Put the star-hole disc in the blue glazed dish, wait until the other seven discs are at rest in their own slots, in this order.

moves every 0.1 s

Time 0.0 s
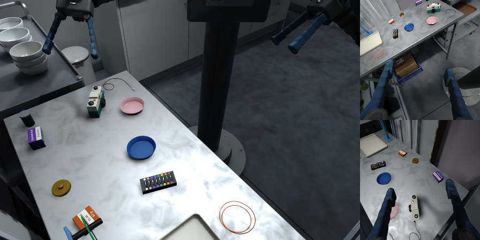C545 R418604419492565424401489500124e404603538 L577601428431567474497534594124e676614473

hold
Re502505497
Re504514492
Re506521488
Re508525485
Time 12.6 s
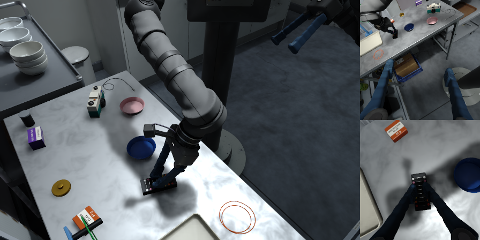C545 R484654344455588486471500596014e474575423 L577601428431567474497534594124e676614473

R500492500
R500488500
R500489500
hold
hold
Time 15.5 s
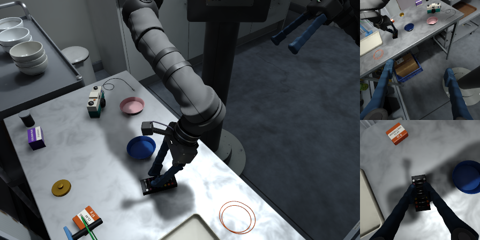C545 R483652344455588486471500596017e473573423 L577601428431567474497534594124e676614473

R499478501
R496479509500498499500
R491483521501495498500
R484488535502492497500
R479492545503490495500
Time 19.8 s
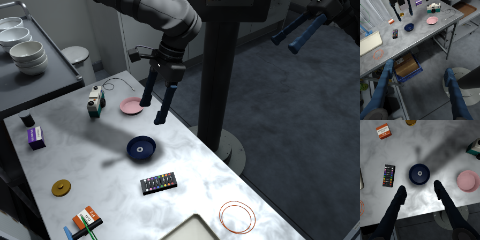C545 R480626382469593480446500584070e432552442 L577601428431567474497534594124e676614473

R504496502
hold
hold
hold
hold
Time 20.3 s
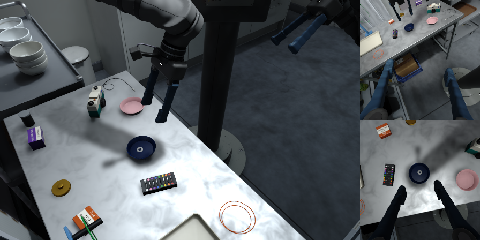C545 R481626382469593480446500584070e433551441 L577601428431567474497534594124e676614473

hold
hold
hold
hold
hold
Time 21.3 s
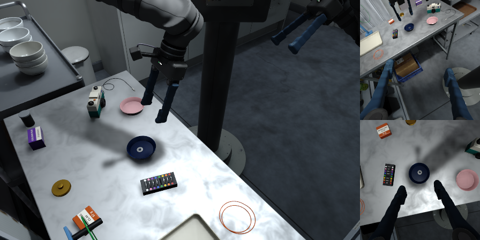C545 R481626382469593480446500584070e433551441 L577601428431567474497534594124e676614473

hold
hold
hold
hold
hold
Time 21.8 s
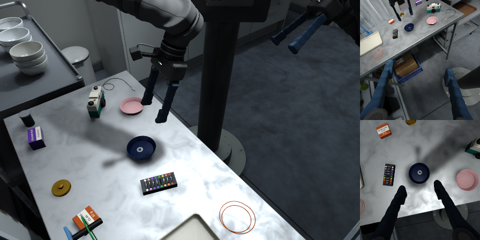C545 R481626382469593480446500584070e433551441 L577601428431567474497534594124e676614473

hold
hold
hold
hold
hold
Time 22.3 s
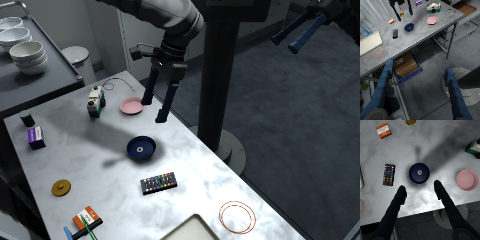C545 R481626382469593480446500584070e433551441 L577601428431567474497534594124e676614473

hold
hold
hold
hold
hold
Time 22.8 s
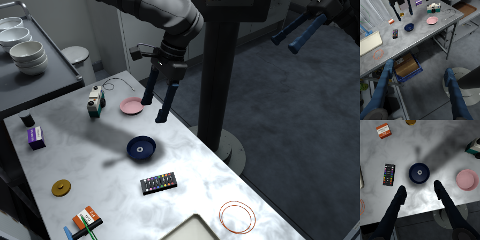C545 R481626382469593480446500584070e433551441 L577601428431567474497534594124e676614473

done
